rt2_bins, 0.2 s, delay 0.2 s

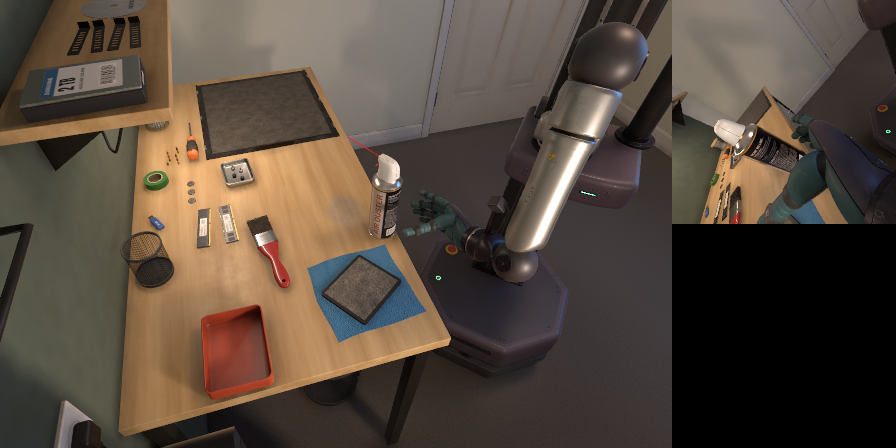R 422 -242 875, 22 -96 -18, -96 -17 -23, 96, tips 14 -24 118, 24 133 108, 4 111 125, -13 111 120, -28 100 104. Camera 1052 -80 1520, -60 -33 -73, -49 87 0

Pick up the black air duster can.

0 120 126 131 112 141 148 0 128 128 128 128 128 128 128 128 128 128 128 128 128 129 127
